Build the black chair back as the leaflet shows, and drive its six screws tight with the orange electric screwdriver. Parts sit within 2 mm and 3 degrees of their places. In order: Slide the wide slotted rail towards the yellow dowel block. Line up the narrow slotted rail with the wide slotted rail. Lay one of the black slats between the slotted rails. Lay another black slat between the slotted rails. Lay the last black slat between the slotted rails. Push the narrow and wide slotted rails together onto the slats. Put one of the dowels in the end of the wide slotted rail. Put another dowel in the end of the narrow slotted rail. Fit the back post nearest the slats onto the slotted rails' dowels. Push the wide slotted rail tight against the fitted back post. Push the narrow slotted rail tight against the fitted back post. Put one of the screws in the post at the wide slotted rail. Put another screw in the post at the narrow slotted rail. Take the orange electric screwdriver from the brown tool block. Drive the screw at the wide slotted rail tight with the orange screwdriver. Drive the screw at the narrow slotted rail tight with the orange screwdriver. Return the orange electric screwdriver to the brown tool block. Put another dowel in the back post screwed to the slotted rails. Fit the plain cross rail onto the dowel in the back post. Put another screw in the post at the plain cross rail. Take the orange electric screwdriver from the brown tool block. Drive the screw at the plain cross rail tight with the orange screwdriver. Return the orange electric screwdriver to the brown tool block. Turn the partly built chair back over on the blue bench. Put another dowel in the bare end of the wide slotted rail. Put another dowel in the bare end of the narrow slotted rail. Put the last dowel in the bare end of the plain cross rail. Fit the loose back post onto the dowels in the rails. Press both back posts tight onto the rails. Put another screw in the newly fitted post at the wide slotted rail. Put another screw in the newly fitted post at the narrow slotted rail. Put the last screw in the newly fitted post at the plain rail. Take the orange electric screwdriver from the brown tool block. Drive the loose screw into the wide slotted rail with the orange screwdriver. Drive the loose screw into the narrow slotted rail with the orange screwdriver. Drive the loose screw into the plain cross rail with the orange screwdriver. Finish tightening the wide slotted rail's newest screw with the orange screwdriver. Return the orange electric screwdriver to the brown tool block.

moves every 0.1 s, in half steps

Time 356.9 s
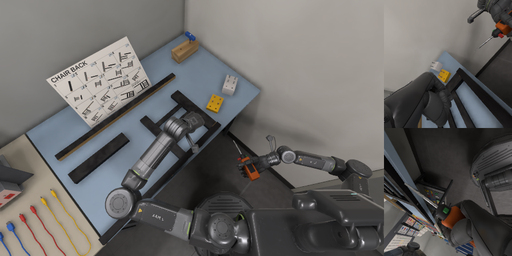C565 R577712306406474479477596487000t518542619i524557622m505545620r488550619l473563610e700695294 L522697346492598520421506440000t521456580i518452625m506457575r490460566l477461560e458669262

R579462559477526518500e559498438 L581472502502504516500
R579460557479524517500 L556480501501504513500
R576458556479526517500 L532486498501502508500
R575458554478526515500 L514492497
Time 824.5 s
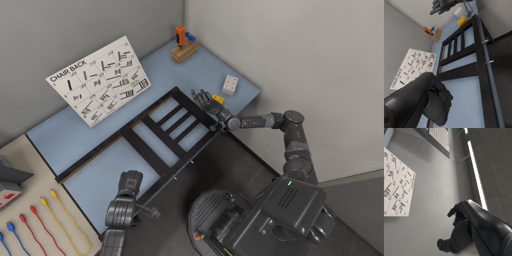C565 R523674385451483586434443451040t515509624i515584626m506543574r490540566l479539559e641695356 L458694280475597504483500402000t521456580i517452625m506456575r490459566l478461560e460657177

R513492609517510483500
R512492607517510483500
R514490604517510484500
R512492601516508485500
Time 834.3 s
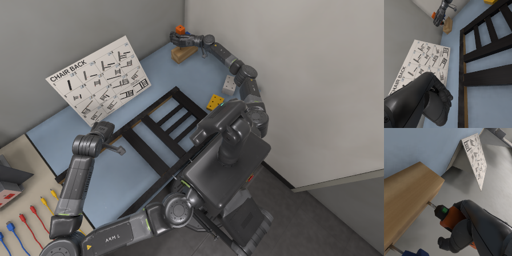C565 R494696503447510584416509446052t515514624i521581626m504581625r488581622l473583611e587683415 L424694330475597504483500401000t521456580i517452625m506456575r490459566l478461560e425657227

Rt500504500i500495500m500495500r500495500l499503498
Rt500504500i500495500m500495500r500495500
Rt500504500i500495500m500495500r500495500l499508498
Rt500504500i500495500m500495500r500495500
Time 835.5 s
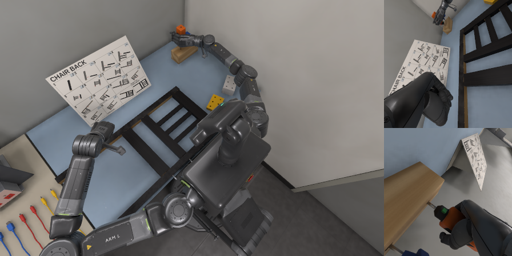C565 R494696503447510584416509446024t515524624i521563626m504564625r488563622l472590609e587683415 L424694330475597504483500401000t521456580i517452625m506456575r490459566l478461560e425657227

Rm500495500r500495500
Rt500498500m500495500r500495500
Ri500501500m500495500r500495500
Ri500502500m500495500r500495500
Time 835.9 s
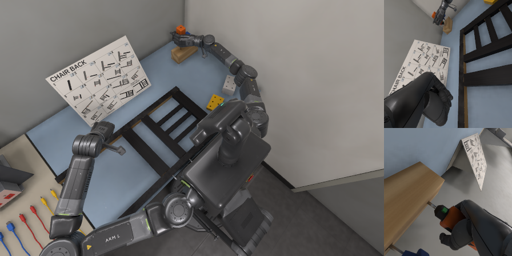C565 R494696503447510584416509446023t515522624i521564625m504558625r488557622l472590609e587683415 L424694330475597504483500401000t521456580i517452625m506456575r490459566l478461560e425657227

Rm500495500r500495500
Rm500495500r500495500
Ri500502501m500495500l501500500
Rt501518496i500492498m500497498r500502500
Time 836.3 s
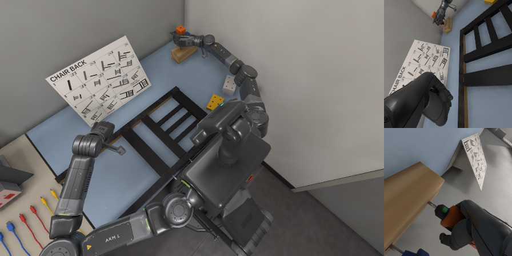C565 R494696503447510584416509446021t515523624i521566625m504551625r488552622l472590609e587683415 L424694330475597504483500401000t521456580i517452625m506456575r490459566l478461560e425657227

Rt500503500i500499500m500498500r500499500l501498500
Rt500504500i500496500l500496500
Rt501506499i500497499m500498499r500501500l500492500
Rt503526490i500486495m500494496r500501500l500489500
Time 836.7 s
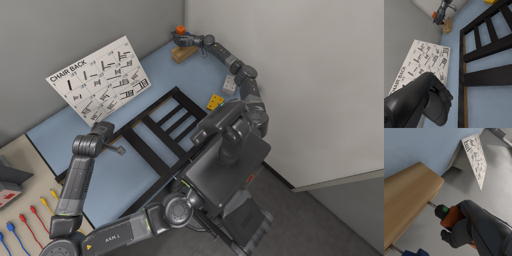C565 R494696503447510584416509446008t516533623i521561624m504549624r488553622l472584609e587683415 L424694330475597504483500401000t521456580i517452625m506456575r490459566l478461560e425657227

Rt505540479i499479490m501490493l500485500
Rt504533482i499480491l500484500
Rt503528485i499480492m500492496r500499499l500483500
R500498496500500500500i500484494r501492496l501499500
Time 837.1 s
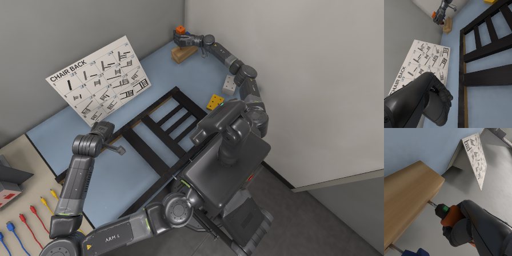C565 R494695503447510584416509446000t517541620i520555621m506545621r488553622l472567609e586683415 L424694330475597504483500401000t521456580i517452625m506456575r490459566l478461560e425657227

Rt503528485i500484495l501500500
Rt503530484r500496498l502500500
Ri498485494r500501501l501500500
R503496497
R503478497
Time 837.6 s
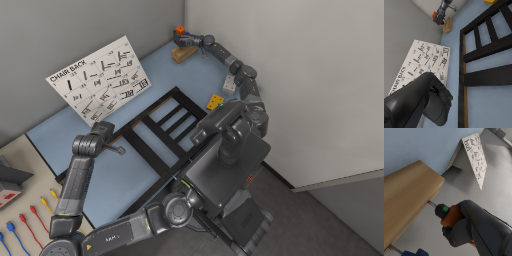C565 R494695503447510584416509446000t517539621i522555621m505544621r488550620l473568610e586683415 L424694330475597504483500401000t521456580i517452625m506456575r490459566l478461560e425657227

R503456497i498486495r500498499
R503438497
R500438496
R500438496
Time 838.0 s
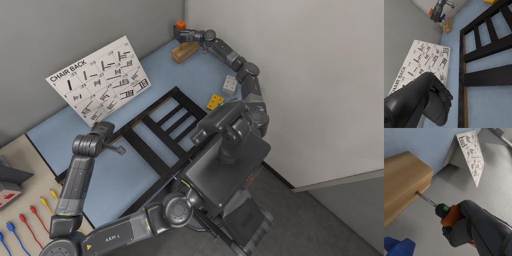C565 R494686503447509584416509447000t517539620i521556622m505544621r488549620l473568609e588678416 L424694330475597504483500401000t521456580i517452625m506456575r490459566l478461560e425657227

R502440495l500498499
R515442477
R525448455502498499500
R530462434510492498500
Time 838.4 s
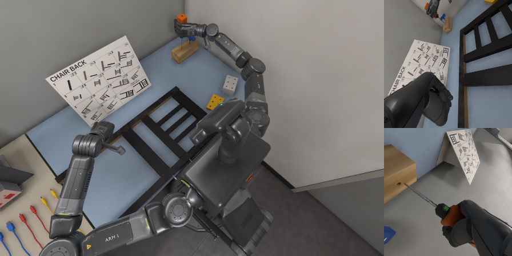C565 R496675499447509584416510446000t517539620i521556622m505544621r488549620l473566609e595672416 L423694330475597504483500401000t521456580i517452625m506456575r490459566l478461560e425657227

R525476423521484498500
R515490423527478498500
R506496433530476499500
R501498437530476499500
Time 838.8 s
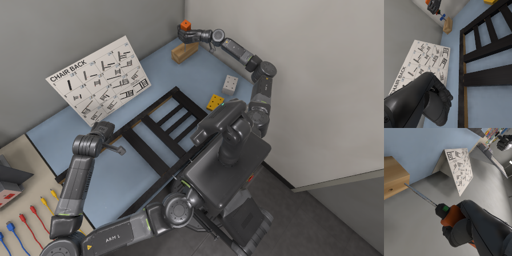C565 R499672483436496577424521438000t517539620i521556622m505544621r488549620l473566609e607674412 L424694330475597504483500401000t521456580i517452625m506456575r490459566l478461560e425657227

R503498438530476499500t501530484r500498499l500499500
R505498438532476498500
R503498438532476498500
R503498438532476498500
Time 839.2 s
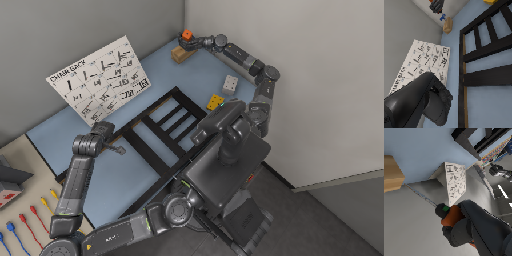C565 R500671470424481562436537433000t516539620i521556622m505544621r488548619l472565609e613677410 L424694330475597504483500401000t521456580i517452625m506456575r490459566l478461560e425657227

R503498438529476497500i499486495l501498500
R503498438529476497500
R502496439532476498500
R502496439532476498500
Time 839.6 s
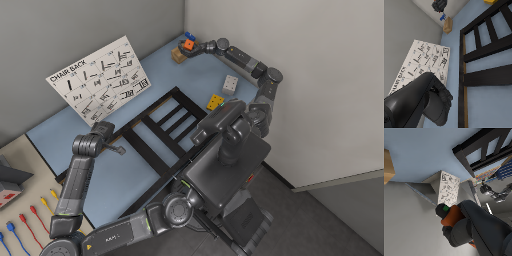C565 R500671458416471545447551433000t516540620i520556622m505544621r488548619l472564609e616678408 L424694330475597504483500401000t521456580i517452625m506456575r490459566l478461560e425657227

R502496439529476497500t501529485l502499500
R502496439529476497500
R502496439531478496500
R502496441532478498500
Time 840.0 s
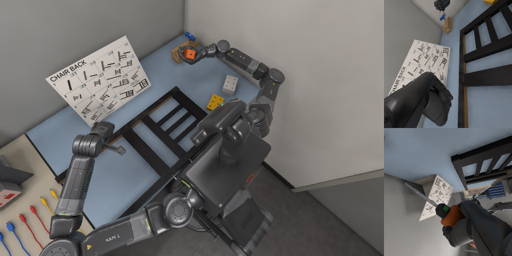C565 R499671443409465520460568439000t516540620i520556622m505544621r488548619l473564609e619678407 L424694330475597504483500401000t521456580i517452625m506456575r490459566l478461560e425657227

R502496441530476499500
R502496441529476497500
R501494444529478497500e504488500
R502494456521484498500t500528485
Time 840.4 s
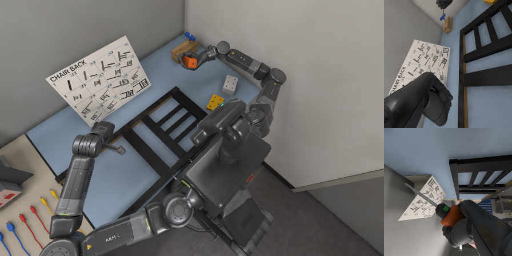C565 R499671430407464497470581450000t516540620i520556622m505544621r488548619l473564609e620677406 L424694330475597504483500401000t521456580i517452625m506456575r490459566l478461560e425657227

R501496470514488499500
R500496485
hold
hold
hold
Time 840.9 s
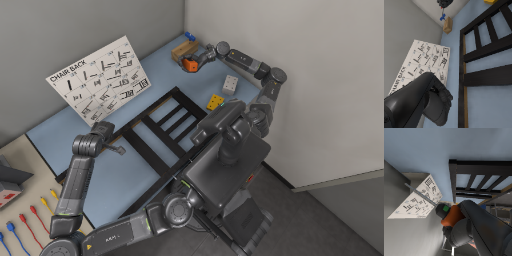C565 R499671426407465490473584454000t516540620i520556622m505544621r488548619l473564609e620676406 L424694330475597504483500401000t521456580i517452625m506456575r490459566l478461560e425657227

R501496497501500497500 B498501497
Rt500528487i500487496 B493502490
B485505478
B476508466
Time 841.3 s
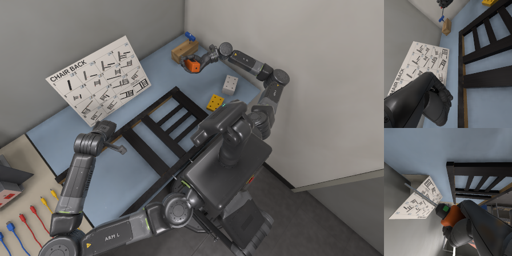C565 R503671426406466492473585454000t516539620i520556622m505544621r488548619l473564609e625676401 L425694331475597505481500402000t521456580i517452625m506456575r490459566l478461560e425657228

B468511455
B462513446
B456515437
B452517431
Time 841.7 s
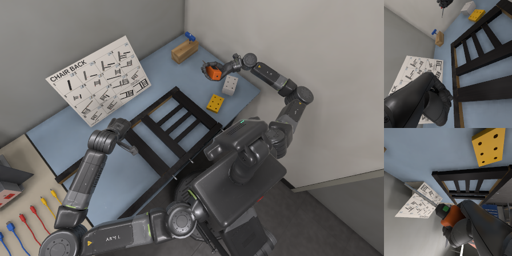C565 R534671415406465507466585460000t516539621i520557622m505544621r488548619l473564609e649676373 L442694334476597509465500406000t521456580i517452625m506456575r490459566l478461560e424657233

B448519425
B447520423
B445521420
B446521420
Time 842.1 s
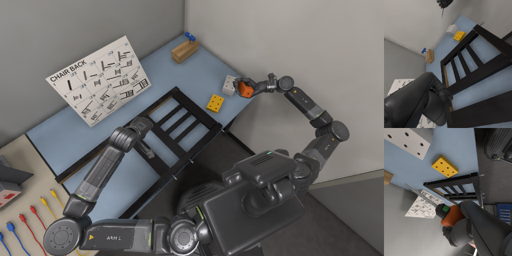C565 R573671393411465528457585468000t516539621i520557622m505544621r488548619l473564609e675676327 L465694336478597514445500417000t521456580i517452625m506456575r490459566l478461560e425657241

Rt499528486m500495498l502498499 B447520423
B450519427
B453517433
B459515440
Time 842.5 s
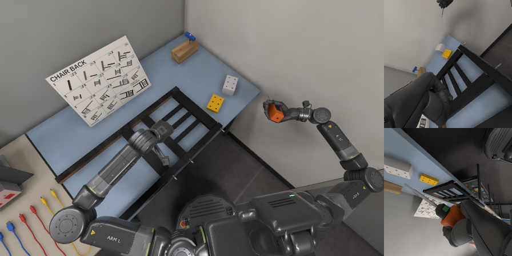C565 R601671368418465545452585477000t516539620i520557622m505544622r488548619l473563608e689676278 L484694332482597518430500429000t521456580i517452625m506456575r490459566l478461560e426657248

B464513448
B472510459
B479507470
B487504482
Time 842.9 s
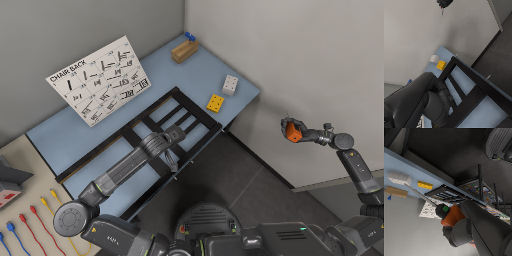C565 R619670344426465557449585485000t516539620i520557622m505544622r488548619l473563608e692676248 L498694327485597521420500440000t521456580i517452625m506456575r490459566l478461560e428657252

Rt499527487m500494496l501499500
hold
hold
hold
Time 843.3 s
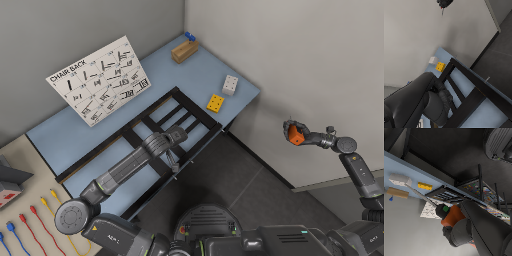C565 R621671343426465558449585485000t515539620i520557622m505544621r488548619l473563608e692676244 L499694327485597521419500441000t521456580i517452625m506456575r490459566l478461560e428657252

hold
R498496494 L499498498
R493508492503492497500 L505504517500498496500
R485524489507482495500 L513512542499498492500
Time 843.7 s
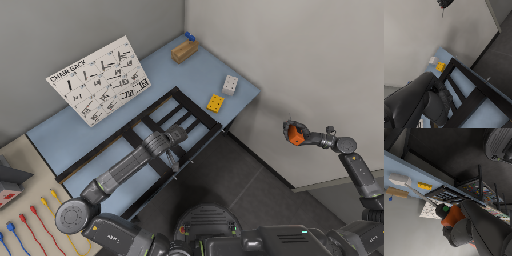C565 R620671342425465556450585485000t515539620i520557622m505544621r488548619l473563608e692677245 L499694328486597521419501441000t521456580i517452625m506456575r490459566l478461560e429657253

R479536485510474494500 L518522568499496486500
R476544482513470490500 L523526585499496481500
R472546479515468490500 L525528591499496481500
R470546478515468490500 L525526589501496480500e539514560
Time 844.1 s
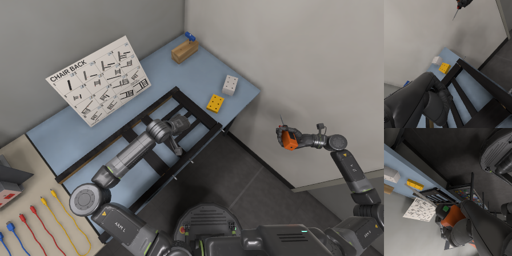C565 R615681338413466536458589484000t515539620i520557622m505544621r488548619l473563608e690682249 L505700345497598518421509439000t521456580i517452625m506456575r490459566l478461560e435661264

R470546478515466490500 L525526589501494480500
R470546478515466490500 L524528592501494480500
R470546478515466490500 L525530591501496480500
R470546478515468488500 L525528591501496480500
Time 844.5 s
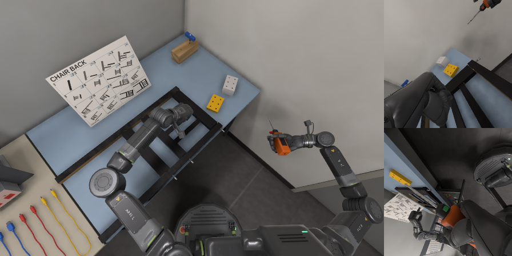C565 R608692333405469510468594485000t515539620i520557622m505544621r488548619l473563608e685688256 L511706364510598517425519436000t521456580i517452625m506456575r490459566l478461560e444666277

R468546478515468488500 L525526591501494480500
R468544478515468490500 L524526592500494483500
R468544478515466490500m500495498r501498499 L524528592500494483500e588534560
R470544480515466490500 L522526584502494482500e593530556
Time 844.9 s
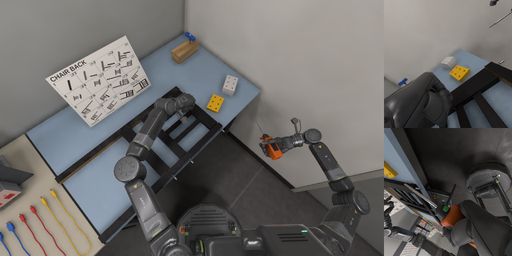C565 R602703328404477484478597489000t515539620i520557622m505544621r488548619l473563608e679692263 L517713384523596516431528433000t521456580i517452625m506456575r490459566l478461560e461673289

R468544478515466490500 L517518564501496487500
R467544477515468488500i500488496m499493496r500499500l500498500 L512510541501498491500
R465544477515468488500 L507504517
R465544477515468490500
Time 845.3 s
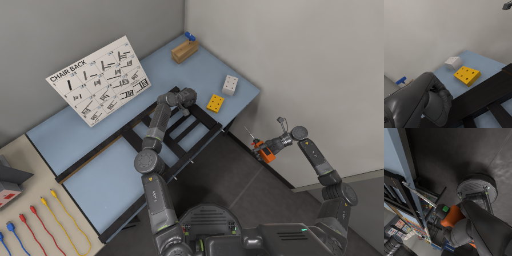C565 R595713323410487459488599495000t516539621i521557622m505544621r488548619l473563608e673696270 L521716394529594516434532432000t521456580i517452625m506456575r490459566l478461560e474677295

R465544477515468490500 L497496499502498499500
R466544479515468490500m500495497r500498499l501497499
R468538489512474491500
R470534499508482493500
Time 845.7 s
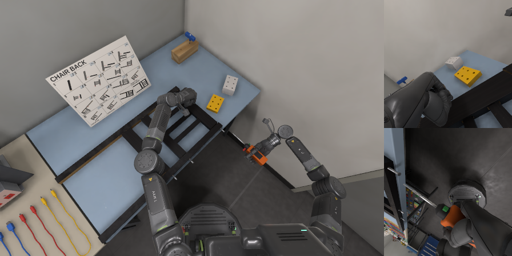C565 R589723319421497439494600503000t516539621i521556622m506544621r488548619l473562608e665698276 L521716394530594517435533432000t521456580i517452625m506456575r490459566l478461560e474677295

R475526508505492496500m499493496
R478518511
R486508508 L500496496
Rt500527487m500495497
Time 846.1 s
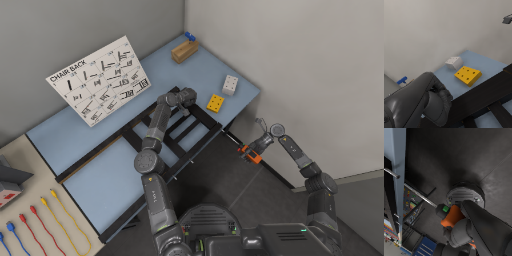C565 R585728321423499436495600504000t515539620i521557622m505544621r488548619l473562608e660700280 L521716394530594517435533432000t521456580i517452625m506456575r490459566l478461560e474677295

R499498498
hold
R501496497501500497500
Rm499493496
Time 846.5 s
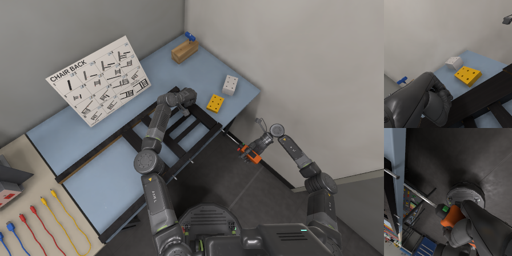C565 R585728321423499436495600505000t516539621i521556622m506544621r488548619l473562608e660700280 L521716394530594517435533432000t521456580i517452625m506456575r490459566l478461560e474677295

R499496498502500499500
L500496496
R499498498502500499500m500494497r501498499
hold
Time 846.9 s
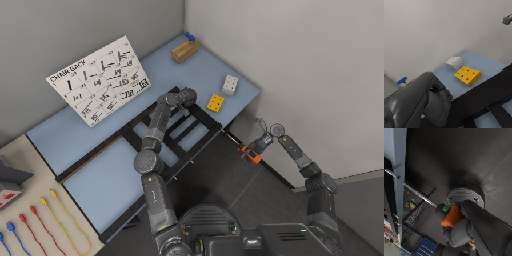C565 R585728321423500436495600505000t516539621i521557622m505544621r488548619l473562608e660700279 L521716394530594517435533432000t521456580i517452625m506456575r490459566l478461560e474677295

hold
Rm501496498r500499500
R498496501 L501506497
R492498507 L501522497
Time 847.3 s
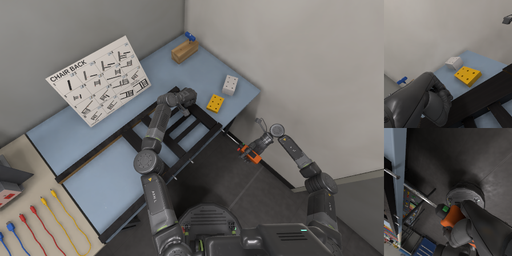C565 R585728321423500436495600505000t516539621i521556622m506544621r488548619l473562608e660700280 L521716394530594517435533432000t521456580i517452625m506456575r490459566l478461560e474677295

R489498511m499493496l501498500 L503532497
R487498511 L501528497
R490498508 L500518496
Rm500495497r500498499 L502514493
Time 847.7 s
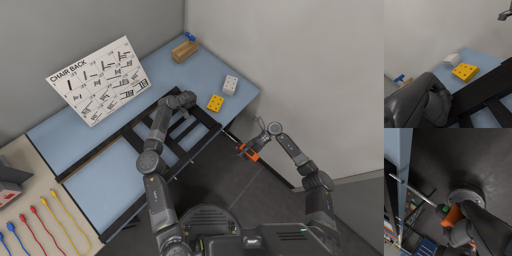C565 R583729324423500436495600505000t516539621i521557622m505543621r488548619l473562608e657700282 L521722394530594517435533432000t521456580i517452625m506456575r490459566l478461560e475680295

L503516492
L503516492
Rm501497499 L504524490
L506530489498502501500
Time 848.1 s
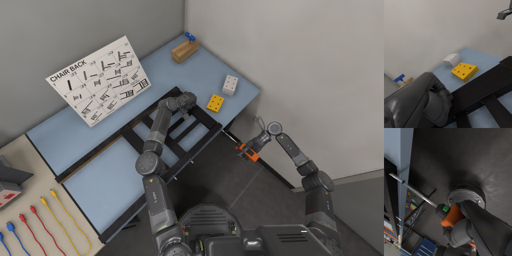C565 R582729324423500436495600506000t516539621i521557622m505543620r488548619l473562608e657700282 L521723393530593518436534432000t521456580i517451625m506456575r490459566l478461560e475682294

L509534490
Rm499493496 L509534490i500502499
hold
Li501503499
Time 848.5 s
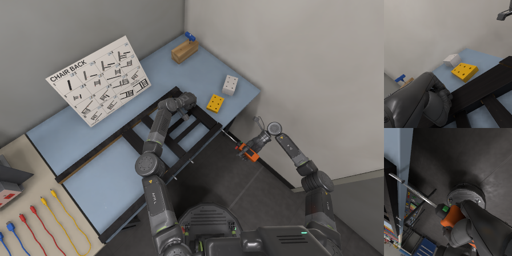C565 R582729323423500436495600505000t516539621i521556622m506544621r488548619l473562608e656700282 L521723393531593519436536432000t521456580i517450625m506456575r490459566l478461560e474682294

hold
hold
Li501504499
R503496503
Li501504499
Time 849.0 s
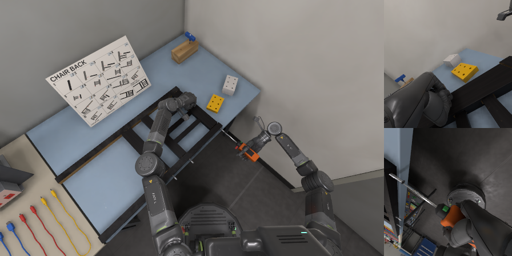C565 R582729324423500436496600505000t516539621i521557622m506544621r488548619l473562608e656700282 L521723393531593519436536432000t521456580i517451625m506456575r490459566l478461560e475682294

Li501504499
hold
Li501504499
hold
R499498498 L508536488
R497500499 L508540488
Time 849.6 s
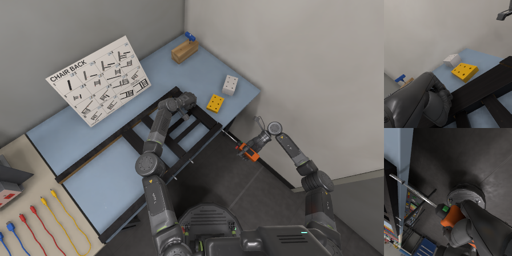C565 R582729324423500436495600506000t516539621i521557622m506544621r488548619l473562608e656700282 L521723393531593520436536432000t521456580i517451625m506456575r490459566l478461560e475682294

R499500498 L508544488i501505498
L509546490
L509550490
L508554488i501506498
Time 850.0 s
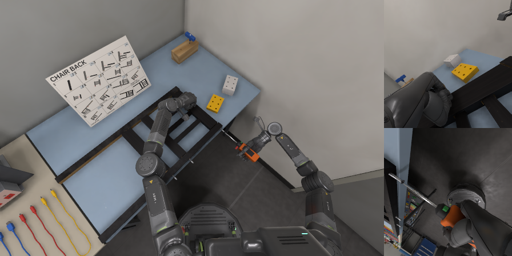C565 R582729323423500436495600506000t516539621i521557622m506544621r488548619l473562608e656700282 L521723393532593520436537432000t521456580i517451625m506456575r490459566l478461560e475683294

Li501506498
hold
Li501506498
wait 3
R500500504
hold
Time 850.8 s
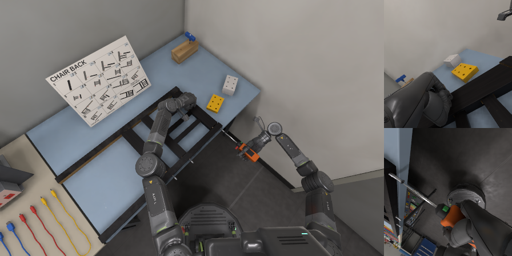C565 R582729323423500436495600506000t516539621i521557622m506544621r488548619l473562608e656700282 L521724393532593520436537432000t521456580i517451625m506456575r490459566l478461560e475683294

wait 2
R499500503 L506556489
L506558487
hold
L506558489
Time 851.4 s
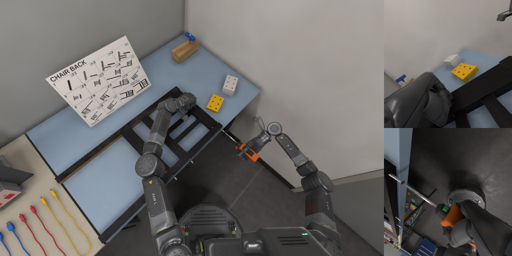C565 R582729324423500436495600506000t516539621i521557622m506544621r488548619l473562608e656700282 L521724393532592520436537432000t521456580i517451625m506456575r490459566l478461560e474683294

Li501506498
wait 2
R496498506
R493498509 Li501506498
R491498510
